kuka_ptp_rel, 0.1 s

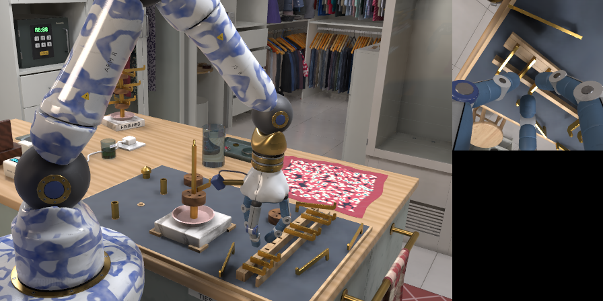R joints 36 19 1 122 3 40 -47, 366 -210 97, 0 4 -100, 99 15 1, 20, tips 0 -18 146, 15 9 147, -15 9 146. Torso joints 592. Base. Camera -376 -604 572, 79 51 -34, 55 -83 3

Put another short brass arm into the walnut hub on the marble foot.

PTP_REL {A1 0.48, A2 0.87, A3 -0.57, A4 0.30, A5 0.55, A6 -0.97, A7 0.61}
GRIP(19.9)
